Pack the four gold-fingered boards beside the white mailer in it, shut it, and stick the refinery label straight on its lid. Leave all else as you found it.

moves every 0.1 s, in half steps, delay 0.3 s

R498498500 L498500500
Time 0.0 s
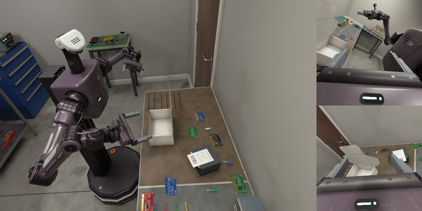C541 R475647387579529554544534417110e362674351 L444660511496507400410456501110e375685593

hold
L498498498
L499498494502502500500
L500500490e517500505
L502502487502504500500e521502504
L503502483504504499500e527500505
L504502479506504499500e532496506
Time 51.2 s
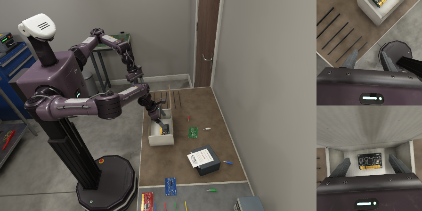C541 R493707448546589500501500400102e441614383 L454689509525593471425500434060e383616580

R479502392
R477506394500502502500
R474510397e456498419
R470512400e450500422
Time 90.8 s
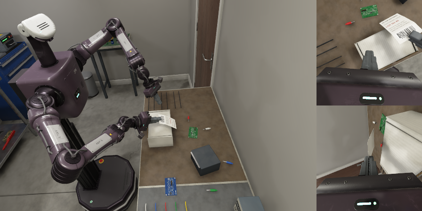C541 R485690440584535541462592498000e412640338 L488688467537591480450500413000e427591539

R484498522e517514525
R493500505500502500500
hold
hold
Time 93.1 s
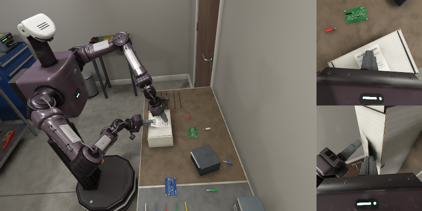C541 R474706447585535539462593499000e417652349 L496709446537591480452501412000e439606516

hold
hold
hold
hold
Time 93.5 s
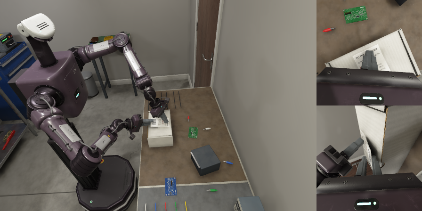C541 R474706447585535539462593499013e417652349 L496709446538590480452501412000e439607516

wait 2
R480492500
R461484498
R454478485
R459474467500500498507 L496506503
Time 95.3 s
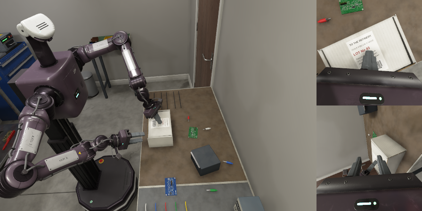C541 R464691402585535539462593499040e371624319 L486710446537591480452501412000e438604518

L458504502
L467508500
L480514500
L492516502
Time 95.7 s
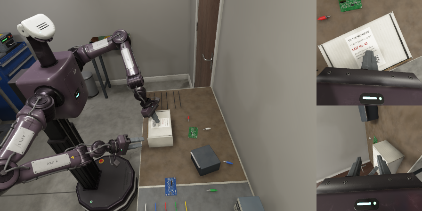C541 R464689396585535539462592499040e367623319 L480708446537591480452501412000e438603520

R498498502 L496510503
R498498502 L498504502
L499488504
L498470509500500500520
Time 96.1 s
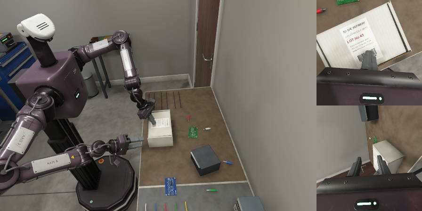C541 R464689396585535539462593499040e367623319 L477710446537591480452501412000e438604520

L498446523498500500500
L498432539498500500535e478456541
L498428553
L502434563500500500540
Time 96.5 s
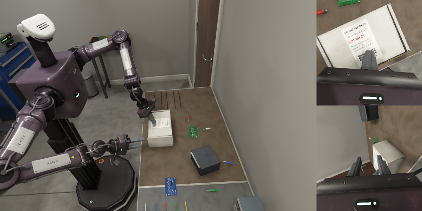C541 R465690396585535539462592499040e367623319 L477706447537591480452501412000e436600524

L505440568500500500540
L506444574500500500540
L507446578
L506450572500500502516e455480552
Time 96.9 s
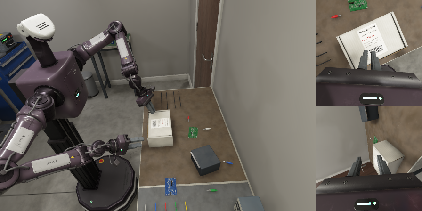C541 R464689397585535539462593499040e367623319 L478691459537590479452500412022e428591537

L503460558
L502472540
L502486520
hold
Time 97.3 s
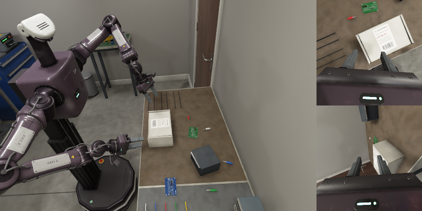C541 R464689397585535539462592499040e367623319 L479679475537591479452500412060e418587550

hold
hold
hold
L496498503
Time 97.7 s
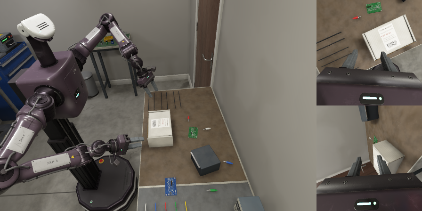C541 R464689396585535539462592499040e367623319 L480677478536591480452500412060e416587551

hold
hold
hold
hold
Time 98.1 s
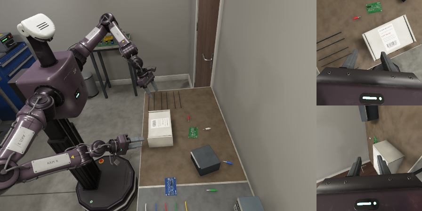C541 R464689396585535539462593499040e367623319 L480677478537591480452500412060e416587552

hold
hold
hold
hold
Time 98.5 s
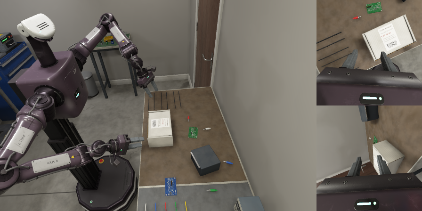C541 R464689396585535539462592499040e367623319 L480677478537591480452500412060e416587552

hold
hold
hold
hold
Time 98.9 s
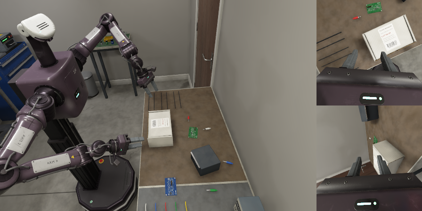C541 R464689396585535539462592499040e367623319 L480677478537591480452500412060e416587551

done
